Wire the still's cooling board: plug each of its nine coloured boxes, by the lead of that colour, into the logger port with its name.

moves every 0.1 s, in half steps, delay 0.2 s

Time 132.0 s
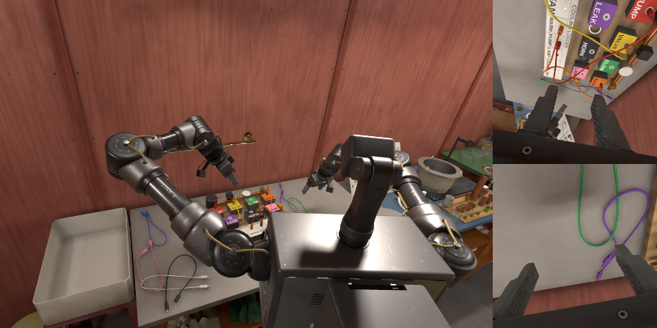C531 R594708535482592535411500455090e642626463 L497661476545585526450500586040e428601408

R504500500 B500500527
R504500500 L503500502
R509500501 L505500503
hold
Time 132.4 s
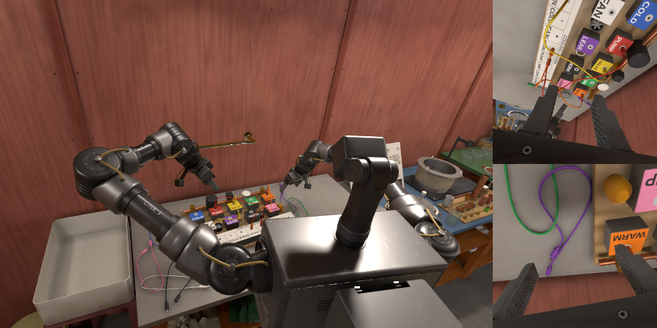C531 R569708537478592532417500444090e626626472 L481661465541585532439500579040e421601389

hold
hold
hold
R498500499
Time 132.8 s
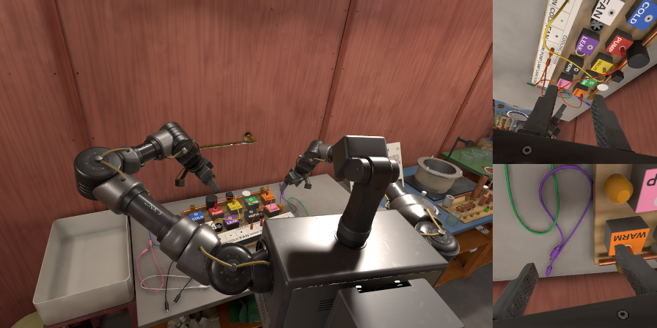C531 R570708537478592532417499444090e627625472 L482661466541585532439500579040e421601389

hold
hold
hold
hold
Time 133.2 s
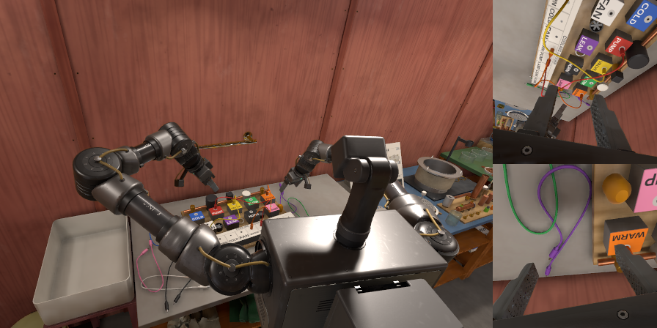C531 R570708537478592532417500444090e627625472 L482661466541585532439500579040e421601389

R489522517507500504460
R480548535515500510460
R471574550522498514460
R469580554524498515500
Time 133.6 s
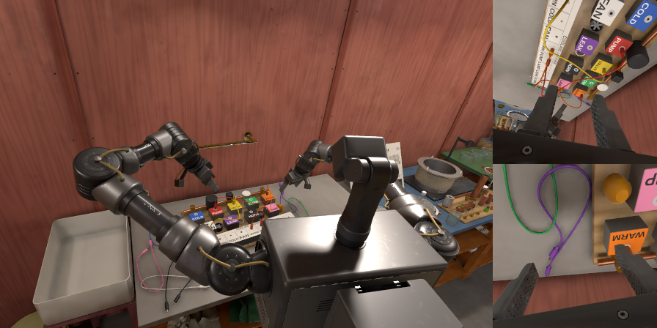C531 R569709538477592533417500444090e626626472 L482661466541585532439500579040e421601389

R474586541519500512460
R484584525512500507470
R491568511
R498550503
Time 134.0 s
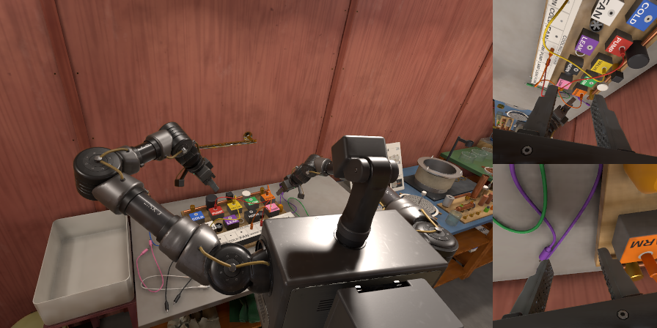C531 R564724547469584544418500443050e623642472 L482661466541585532439500579040e421601389

R500526500
R501512498
hold
hold
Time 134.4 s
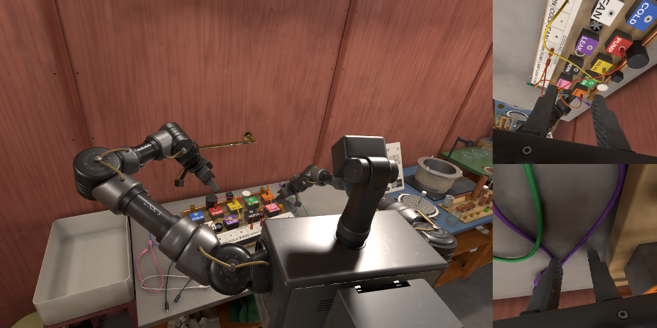C531 R563734548468583546418500443031e620651471 L482661466541585532439500579040e421601389

hold
R500504500499500502500
hold
hold
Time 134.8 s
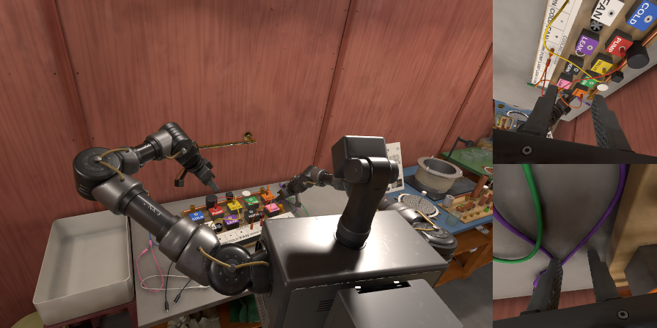C531 R563734548468583547418501443031e620651471 L482661466541585532439500579040e421601389

hold
R500504500500500500470
hold
hold
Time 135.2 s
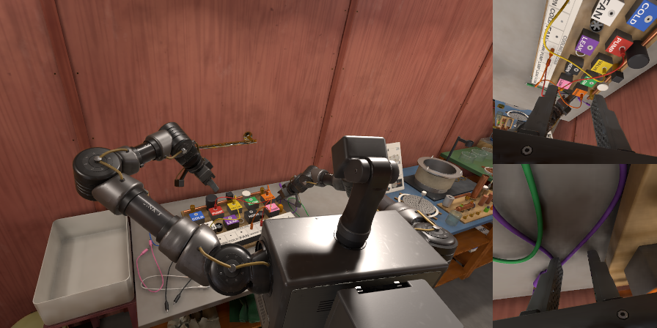C531 R563734548468582547418500443031e620651471 L482661465541585532439500579040e421601389

R498504496497500501500
hold
hold
hold
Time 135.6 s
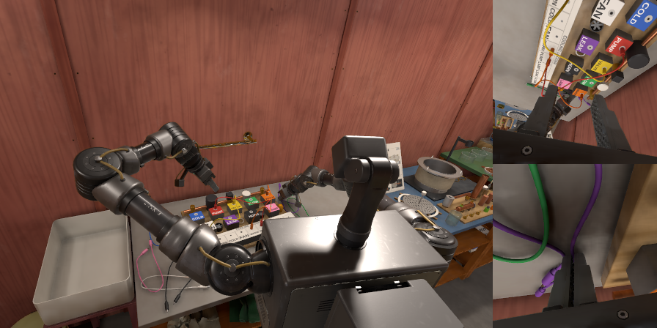C531 R564734549468582547418500443002e620651471 L482661466541585532439500579040e421601389

hold
hold
R499486497e506482502
R503468499502498501500e517468506
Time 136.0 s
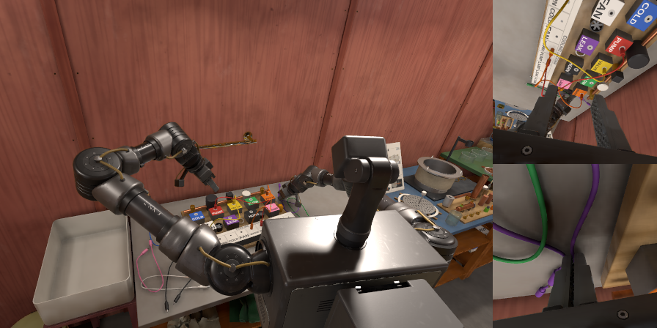C531 R563734548468582547418500443002e620651471 L482661466541585532439500579040e421601389

R508448503503498502500
R512442503505498503500
R514436504504498505500
R516430505506498506500
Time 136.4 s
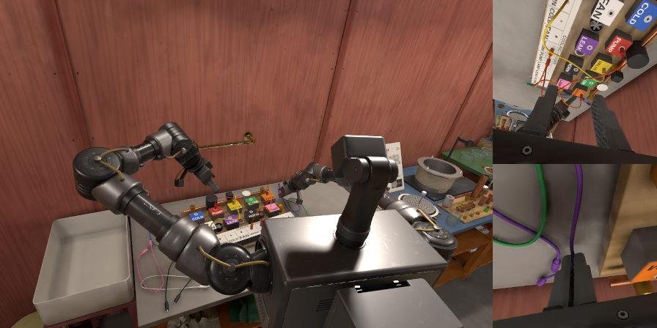C531 R564728548467581548418500442002e623646472 L482661466541585532439500579040e421601389

R520416506507498507500
R525402506510498506500e558438499 Le502500501
R528390508510498506500e558430494
R528386508511496509500e557432491
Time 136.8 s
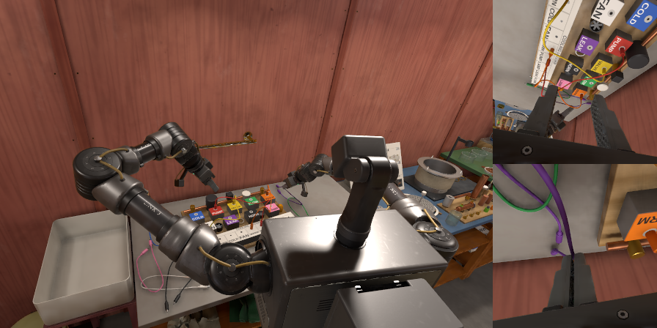C531 R568713550463578551419500442002e633638472 L482661466541585532439500579040e421601389

R531382508511496509500
R531386508512496510500
R528384508512498510500
R525384509512498510500
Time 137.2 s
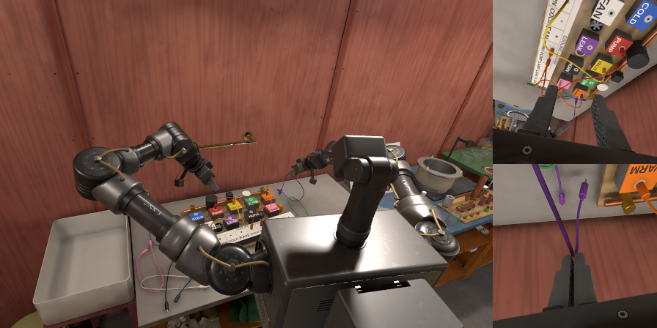C531 R573691551458572556420500440002e644625471 L482661466541585532439500579040e421601389

R520394506511496509500e534452484
R518404505510496506500
R514420504508498505500
R512434503507498504500
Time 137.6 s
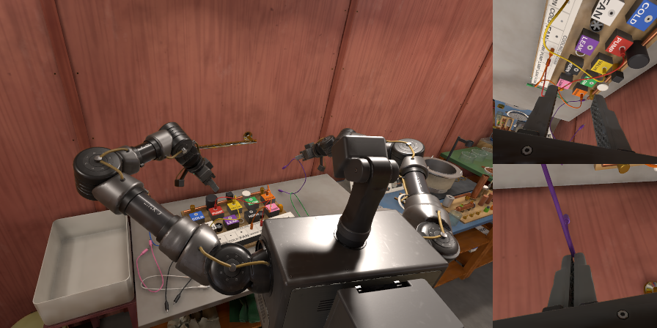C531 R578669552452564560421500438002e654616467 L482661466541585532439500579040e421601389

R508444503504498505500
R505450503504498505500
R502460501
R500470500503500502500
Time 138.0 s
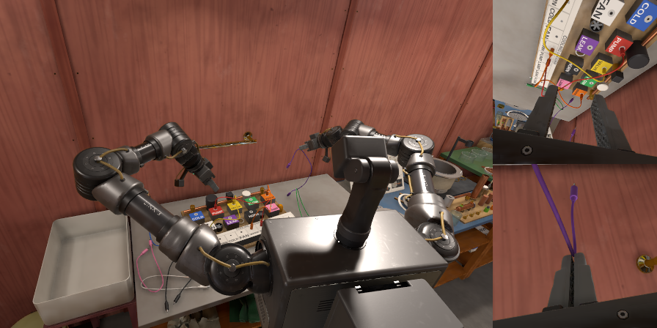C531 R580655553449560562422500437002e658609464 L482661466541585532439500579040e421601389

R498482499
hold
hold
hold
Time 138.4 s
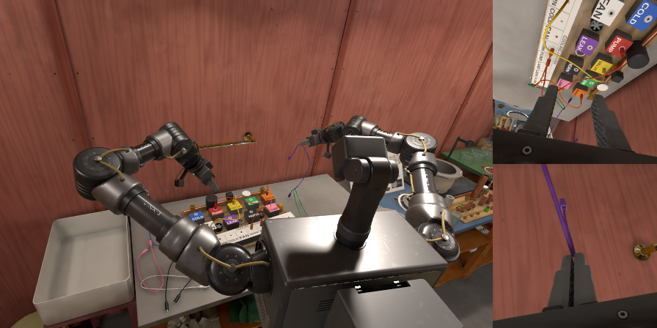C531 R580651553449558563422500437002e659608464 L482661466541585532439500579040e421601389

hold
R498486496498500499500
R495470490497500498500
R492454486496500495500e484460492
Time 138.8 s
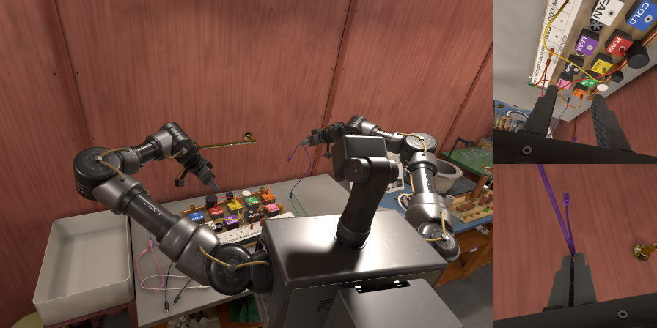C531 R580651553449558563422500437002e659608464 L482661466541585532439500579040e421601389

R492450483494500494500e479452489
R492444483494500494500
R488440481492500495500
R488428478491500492500
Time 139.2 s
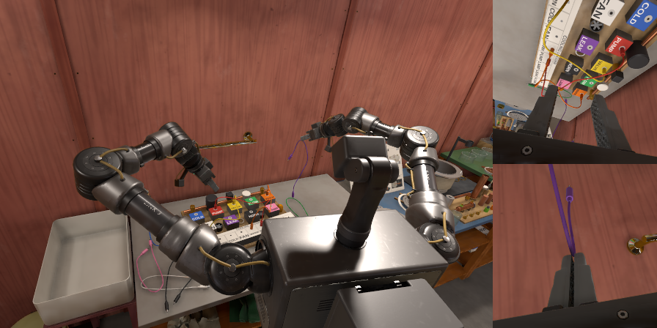C531 R579643550450562561422500437002e656602462 L482661466541585532439500579040e421601389

R485414474489500491500
R483404470489500491500
R480402468489500491500
R483410470489500491500
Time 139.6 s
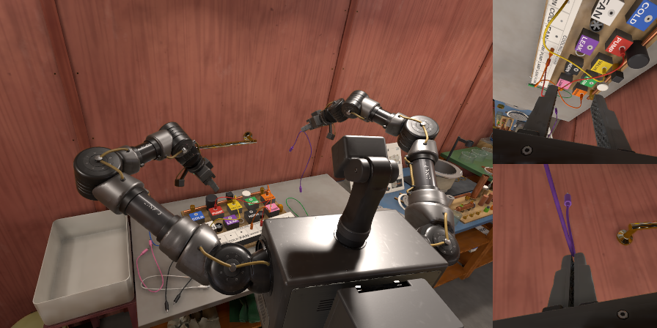C531 R576628546454568557423500437002e650592460 L482661466541585532439500579040e421601389

R487420475491500492500
R492444483493502496500
R495472492
R500494500498500499500
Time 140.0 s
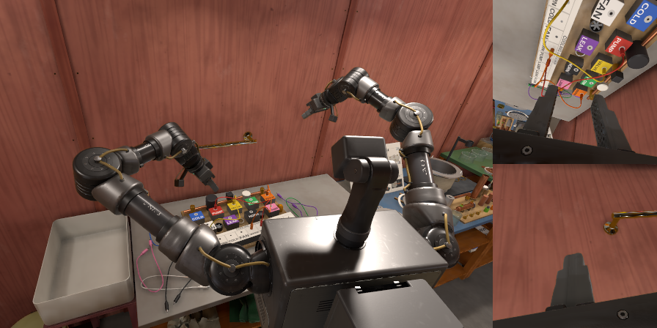C531 R573611541457574552423500437000e637580455 L482661466541585532439500579040e421601389

hold
R502502501
hold
hold
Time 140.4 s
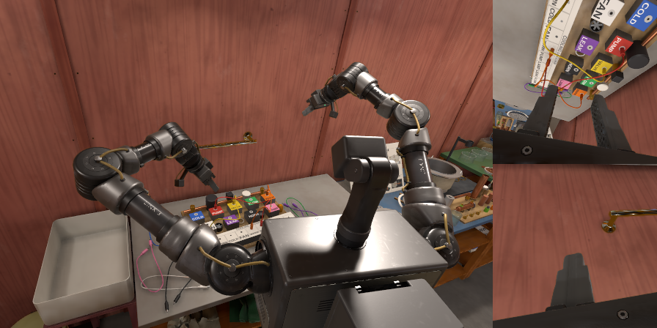C531 R573609540458575551422500437000e633578453 L482661466541585532439500579040e421601389

R518530490496496495540
R538564481492490490540
R555592476488486485540
R562600473486484484540
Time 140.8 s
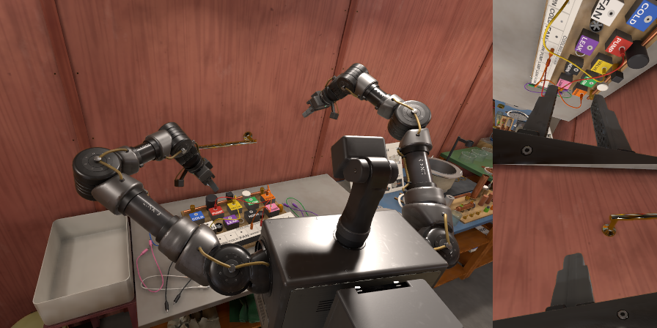C531 R574613539459576550423500436000e634578454 L481661465541585532439500579040e421601389

R564604470485484483540
R561602467486484484540e554530508
R559602466486484484539e548528507
R561604467486482484500e543530506
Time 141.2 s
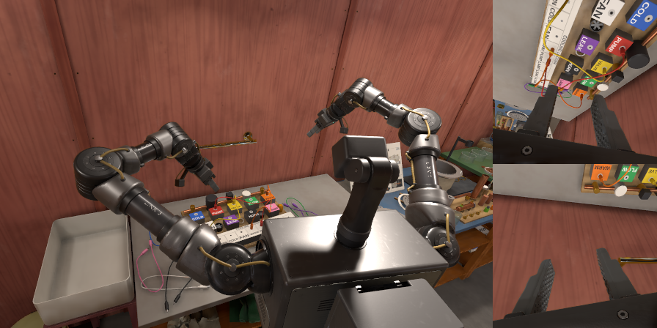C531 R586632534462584539431502428058e646584456 L482661466541585532439500579040e421601389

R562604468485482483500
R564604470485484483500
R561602470485484483500
R561604470486484484500
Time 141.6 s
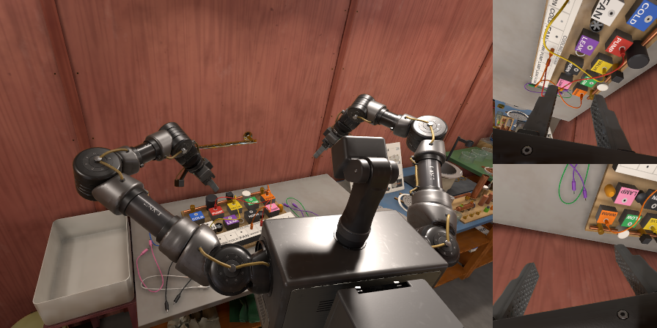C531 R598652528468591526440502420090e655590457 L482661466541585532439500579040e421601389

R553606472488486485500
R547610478490488486500e519542512
R535616482492490490500e512546515
R526618488495494492500
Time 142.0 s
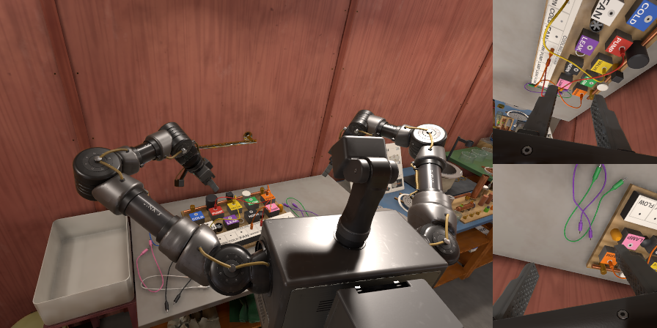C531 R609673522476596515448501414090e661598459 L482661466541585532439500579040e421601389

R517618492496496495500
R513612494
R510594495499498497500
R508572495
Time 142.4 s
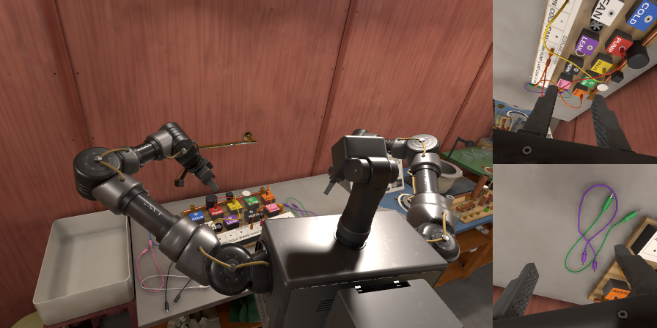C531 R614696520480597511452500412090e663609463 L482661466541585532439500579040e421601389

R504538498
R503514499500500500500
R500500500
hold
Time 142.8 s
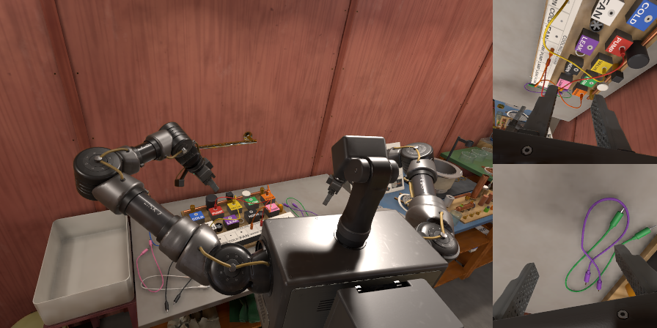C531 R615708519481598510453500412090e663618465 L482661466541585532439500579040e421601389

hold
R488506500502510501460
R474514500505522503460e495510504
R464522501507532504460e495514504
R460524500507536507460
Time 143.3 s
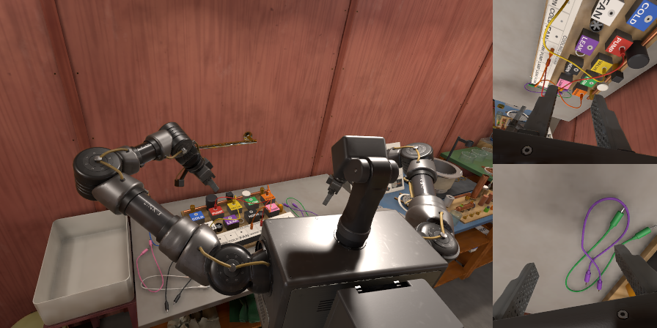C531 R615708519481597511451500413090e663618465 L482661466541585532439500579040e421601389

R458526499507536507460
R457526501507538507462
R457526501507538507500
R460526500507536507500
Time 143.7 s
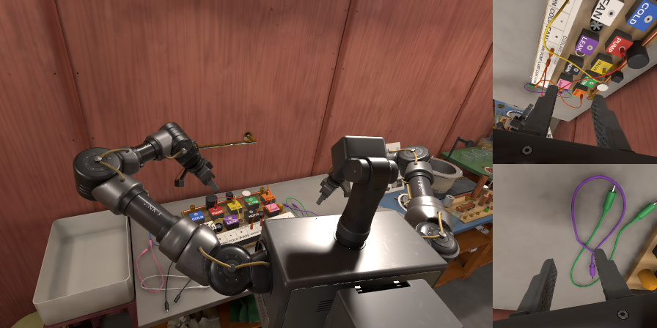C531 R607713519481596520433502426037e662622466 L482661466541585532439500579040e421601389

R460526500508536505500
R461526499508536505500
R458524499508538505500e462520512
R462530500507536507500e459520512
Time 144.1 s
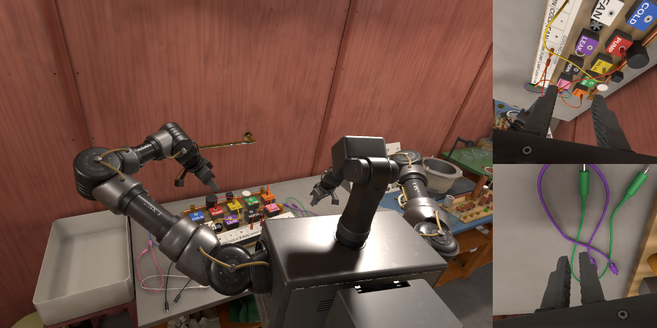C531 R599718520483594529416502445012e658627468 L482661466541585532439500579040e421601389

R467548500506530506500e459534512
R477566499505522503500
R488566500502512501500
R496552500
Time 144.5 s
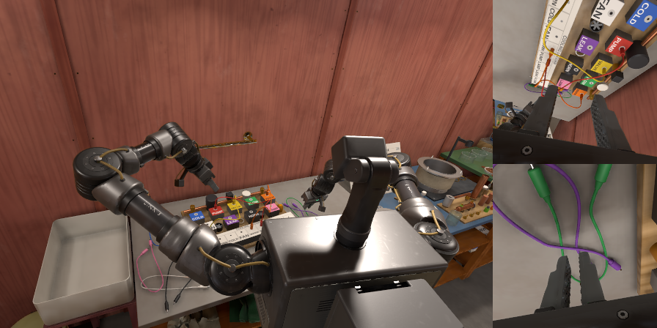C531 R592725520487592537406500466012e650632470 L482661466541585532439500579040e421601389

R500528500
R501510498
hold
hold
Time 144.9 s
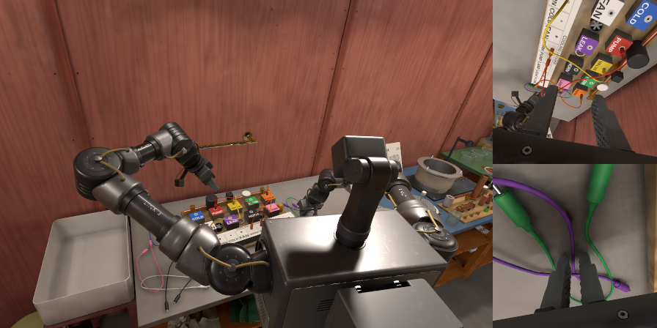C531 R590735520489592538404500472012e647640471 L482661466541585532439500579040e421601389

hold
R500500500502500501488
hold
hold
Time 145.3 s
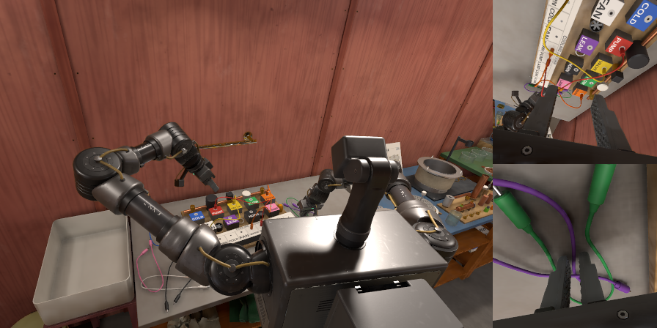C531 R590735520489592538404500471012e647640471 L482661466541585532439500579040e421601389

hold
hold
hold
R498482503 L500500500500500500540
R497462505502498501500 L500500500500500500540
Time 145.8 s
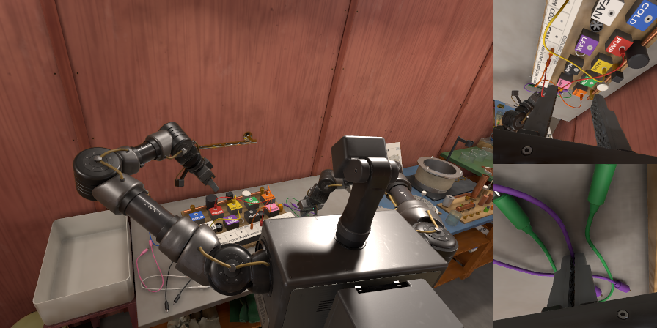C531 R590735520488591539404500472003e647640471 L482661466541585532439500579040e421601389

R494444510502496501500 L500500500500500500540
R494440510504494500500e506462502 L501500498500500500540
R492436516506492502500e506456499 L501498498500500500540
R491432518506490502500 L500500500500500500536
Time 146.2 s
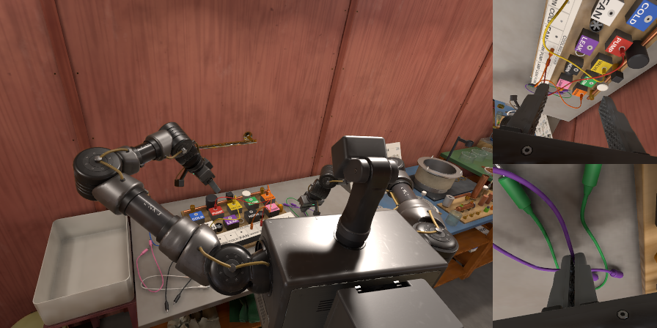C531 R589728521487591540405500470003e648637471 L482661466541585532439500579067e421601389

R488418523505488503500 L500500500
R484400525507488504500
R482386529508486505500e507438493
R481382530511486505500e506436490
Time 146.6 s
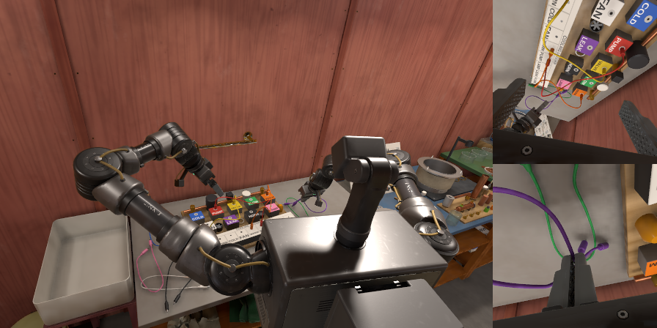C531 R587713525483589542407499463003e650629470 L482661466541585532439500579110e421601389

R480380535511484505500e503434488
R480382535511484505500
R480380532510482506500
R482380529510482506500
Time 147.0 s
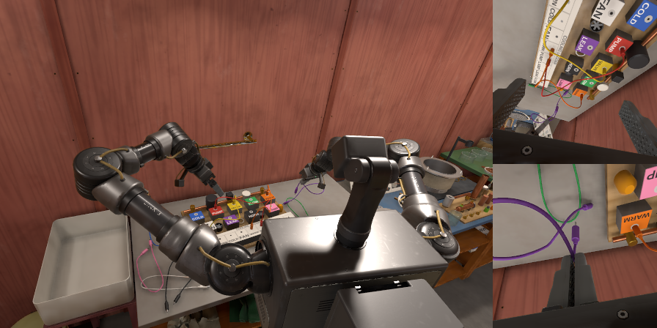C531 R584691531476585546411499454003e651617468 L482661466541585532439500579110e421601389

R483378523510484506500
R485380516508486505500e495442482
R484378511507488504500e489438479
R483378508507490504500e485440479
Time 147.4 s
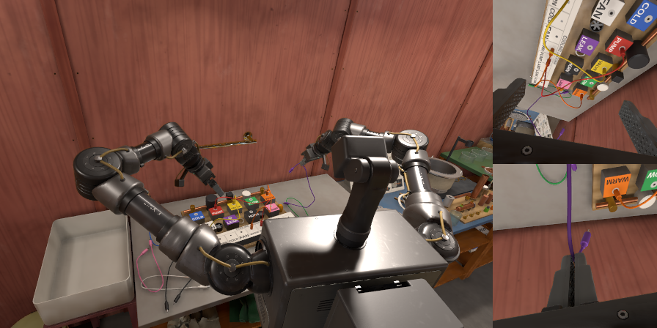C531 R580667536467581549417499444003e652607465 L482661466541585532439500579110e421601389

R485378502506492502500e482442477
R486378496505494503500e480440476 L506500502
R488378490503494502500 L536508504498498503500
R486378481503496502500 L570516509493496507500
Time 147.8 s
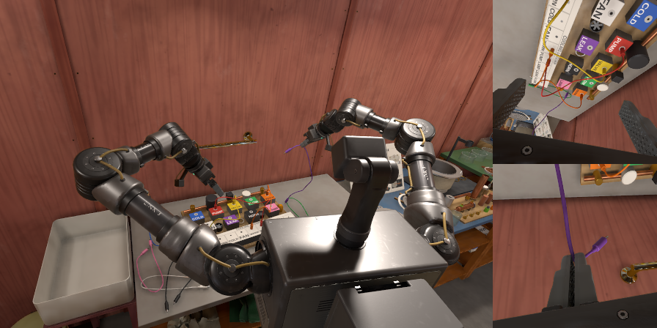C531 R577644537462578550421500439003e649595461 L482661466541585532439500579110e421601389

R480384471 L602524515491496511500
R475396461 L617526517490494512500e578464594
R467410451 L620526516491494511500e591466595
R461418442 L618526515491494511500e601470595
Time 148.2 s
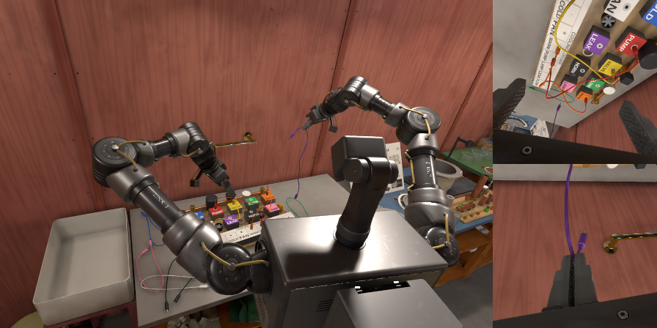C531 R573618532460577550422500437003e643581454 L499665468535589528436501577110e432597404

R457426437 L616526514491494511500e609478590
R454430433 L617526517490494512500e618482586
R454440431 L617524524491496511500e625488579
R456450432 L616520533494496510500e628494571
